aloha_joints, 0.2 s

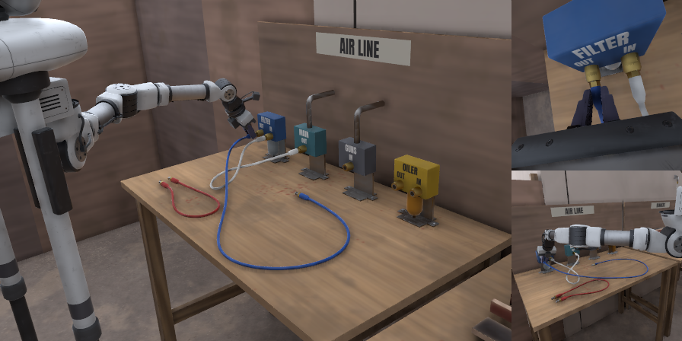R joints -32 95 102 56 93 53 -6, 1024 49 112, 53 -2 -85, -32 -93 -18, 15. Torso joints 688. Camera -365 -1060 680, 73 58 -37, 60 -80 -8
[-0.558, 1.653, 1.779, 0.980, 1.627, 0.932, -0.112, 0.14, 0.688]

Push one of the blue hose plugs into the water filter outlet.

[-0.558, 1.653, 1.775, 0.981, 1.624, 0.932, -0.104, 0.28, 0.688]
